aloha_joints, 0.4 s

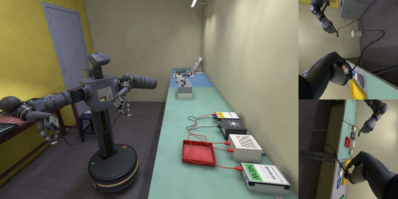R joints 92 73 -65 76 120 -71 -100, 598 -446 265, 73 -3 -69, 4 100 0, 2, tips 13 34 125, 16 56 126, 7 45 62, -10 44 56, -22 42 51. L joints 94 15 -70 88 69 -59 -32, 613 -91 265, 72 -3 -69, 4 100 -1, 2, tips 14 -34 123, 18 -57 125, 6 -45 63, -10 -43 56, -22 -41 51. Torso joints 585. Base. Camera 1290 -446 627, -73 57 -37, 63 77 -6
[1.649, 0.262, -1.230, 1.532, 1.206, -1.035, -0.554, 0.02, 0.014, -0.034, 0.123, 0.018, -0.057, 0.125, 0.006, -0.045, 0.063, -0.010, -0.043, 0.056, -0.022, -0.041, 0.051, 1.601, 1.272, -1.142, 1.329, 2.092, -1.240, -1.739, 0.02, 0.013, 0.034, 0.125, 0.016, 0.056, 0.126, 0.007, 0.045, 0.062, -0.010, 0.044, 0.056, -0.022, 0.042, 0.051, 0.585, 0.000, 0.000, 0.000]

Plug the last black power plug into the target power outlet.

[1.649, 0.260, -1.229, 1.524, 1.210, -1.034, -0.560, 0.00, 0.018, -0.056, 0.114, 0.021, -0.036, 0.114, 0.006, -0.045, 0.063, -0.010, -0.043, 0.056, -0.022, -0.041, 0.051, 1.600, 1.269, -1.143, 1.325, 2.090, -1.241, -1.739, 0.00, 0.016, 0.052, 0.119, 0.019, 0.040, 0.119, 0.006, 0.045, 0.062, -0.010, 0.043, 0.056, -0.021, 0.042, 0.051, 0.585, 0.092, 0.000, 0.000]
